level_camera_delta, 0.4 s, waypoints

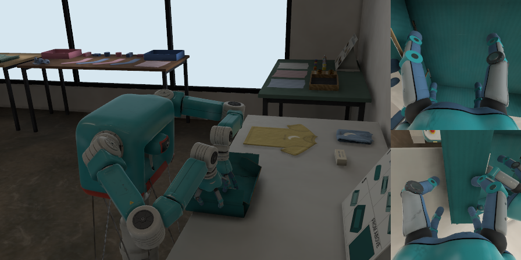R 32 702 1198, 12 91 39, 88 -28 39, 79, tips 0 -46 123, 45 0 123, 0 47 123, -47 0 123. L 61 737 1293, -5 99 -13, -47 9 88, 126, tips 0 73 123, 77 0 121, 0 -73 123, -73 0 123. Base. Camera 781, -1 35 94, 100 4 0

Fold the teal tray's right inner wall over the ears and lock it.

R500494498500500500501t500500500i505500500m500500500r499500500 L498496493500500500500t500500500i498500501m500499500r500500500 B500500500
